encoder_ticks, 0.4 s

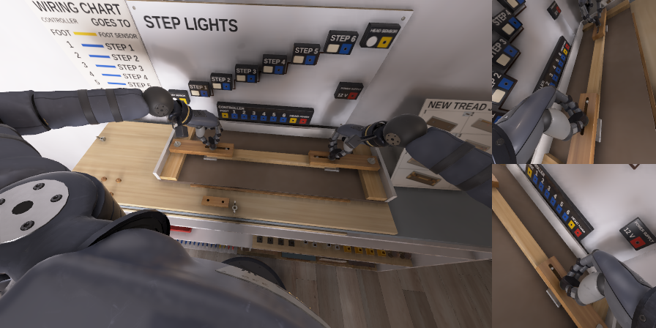R joints 75 37 -86 94 66 -51 21, 589 -76 984, 0 0 -100, 75 66 0, 13, tips 15 32 124, 23 59 125, 7 61 125, -10 41 58, -21 40 52. L joints 78 87 -96 121 78 -37 2, 444 327 985, 2 0 -100, -83 56 -1, 13, tips 15 -31 124, 24 -58 126, 6 -60 125, -10 -42 56, -22 -41 51. Torso joints 770. Base. Head 26 56. Camera 114 31 1469, 50 25 -83, 44 -90 0
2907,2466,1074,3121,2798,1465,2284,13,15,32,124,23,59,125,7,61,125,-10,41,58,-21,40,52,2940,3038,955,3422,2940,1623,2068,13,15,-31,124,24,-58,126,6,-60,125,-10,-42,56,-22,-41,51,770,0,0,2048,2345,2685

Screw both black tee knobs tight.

2881,2409,1089,3179,2529,1230,2797,0,16,43,120,22,52,123,6,54,123,-11,42,56,-21,41,51,2988,2972,929,3267,3357,1488,1408,1,16,-47,120,22,-47,122,6,-55,123,-10,-43,56,-21,-41,51,770,0,0,2048,2343,2686
